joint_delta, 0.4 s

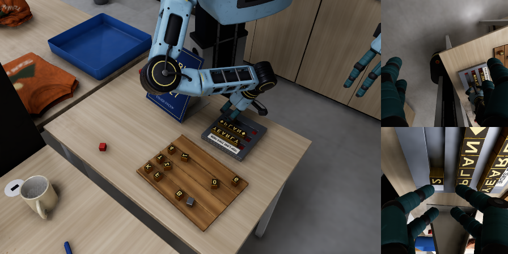R joints 44 43 -89 120 -114 95 -34, 209 -146 70, -39 -16 -91, 41 -91 -1, 27, tips 19 -21 131, 19 22 131, -19 16 129, -19 -16 129. L joints 93 16 -78 77 -90 103 -29, 510 38 361, 0 0 -100, 0 -100 0, 112, tips 19 66 131, 19 -66 131, -19 -66 131, -19 66 131. Torso joints 746. Base. Camera 811 -626 836, -59 32 -75, 47 88 0

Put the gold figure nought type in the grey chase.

R575578513425522514231501t500499500i500500500m500505502r500496502 B500500500
